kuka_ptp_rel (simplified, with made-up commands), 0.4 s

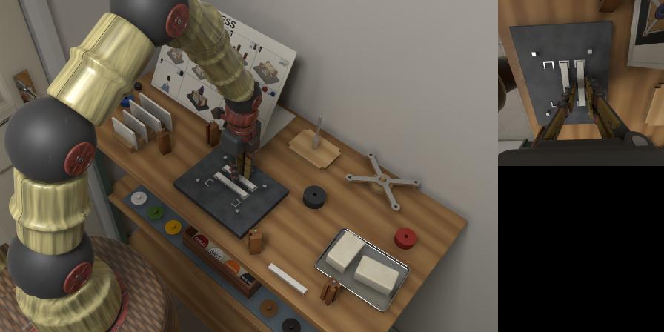R joints -7 19 36 96 0 29 96, 545 69 43, 0 0 -100, 100 2 0, 21. Torso joints 289. Base. Camera -51 -472 1081, 47 41 -78, 68 -73 3

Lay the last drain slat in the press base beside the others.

PTP_REL {A1 5.97, A2 -2.60, A3 -0.84, A4 1.43, A5 -0.06, A6 2.08, A7 -5.91}
GRIP(32.2)
